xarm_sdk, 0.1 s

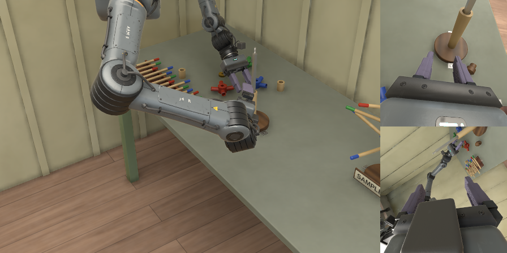R 309 -307 332, 11 98 -18, -33 -14 -93, 94. L 376 151 96, 36 -73 -58, -90 -44 0, 46. Base. Camera 167 -1527 1156, 0 80 -59, 100 -2 -3
right.set_servo_cartesian([308.7, -307.4, 331.8, -100.9, 18.1, -9.8])
right.set_gripper_position(850)
left.set_servo_cartesian([375.5, 150.7, 95.7, -179.6, -54.4, -64.1])
left.set_gripper_position(416)
base.move(0.0, 0.0, 0.0)

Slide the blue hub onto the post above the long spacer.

right.set_servo_cartesian([308.6, -307.2, 332.0, -100.9, 18.1, -9.8])
left.set_servo_cartesian([377.9, 212.7, 96.3, -179.3, -56.9, -58.4])
